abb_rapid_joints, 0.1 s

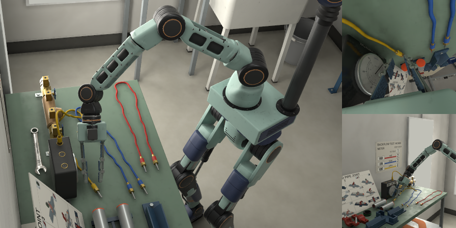R joints 35 56 17 84 43 47 62, 642 -61 899, 33 60 -73, -88 48 0, 34. Torso joints 393. Camera 1224 813 2307, -50 -49 -71, -78 61 13
MoveAbsJ [34.9,56.3,16.6,84.4,42.6,46.6,61.6], vmax, fine, tool0;
g_MoveTo 34.2;
Set_torso [393.4];

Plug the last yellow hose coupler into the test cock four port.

MoveAbsJ [34.4,59.0,16.8,83.5,42.7,45.0,59.8], vmax, fine, tool0;
